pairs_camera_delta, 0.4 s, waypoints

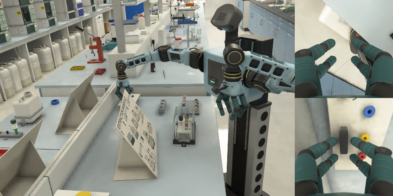R -158 -8 1927, 7 92 39, 98 1 -21, 22, tips 18 -19 131, 19 19 131, -19 19 131, -19 -19 131. L 309 56 1043, 8 92 39, -50 -30 81, 30, tips 19 23 131, 19 -23 131, -19 -23 131, -19 23 131. Base. Camera 798, -7 -92 -39

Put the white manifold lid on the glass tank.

R: position x=+0 y=+0 z=+0 grip=-15 thumb thumb_x=+0 thumb_y=+9 thumb_z=+0 index index_x=+0 index_y=-7 index_z=+0 middle middle_x=+0 middle_y=-9 middle_z=+0 ring ring_x=+0 ring_y=+9 ring_z=+0 | L: position x=+0 y=+0 z=+0 rotation rx=+0.0 ry=+0.0 rz=-0.1 grip=+1 thumb thumb_x=+0 thumb_y=+0 thumb_z=+0 index index_x=+0 index_y=+0 index_z=+0 middle middle_x=+0 middle_y=+0 middle_z=+0 ring ring_x=+0 ring_y=+0 ring_z=+0 | base forward=+0 left=+0 turn_left=+0.0
